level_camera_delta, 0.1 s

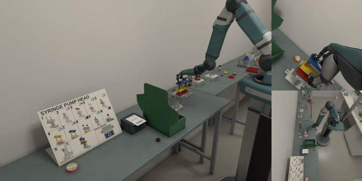R 300 535 1340, -22 95 22, -68 -31 66, 39, tips 15 9 115, 15 84 117, 7 44 74. Base. Camera 763, -2 39 92, 100 4 0

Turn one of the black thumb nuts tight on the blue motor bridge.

R497500499500499500499t499500500i500499500m500500499 B500500500
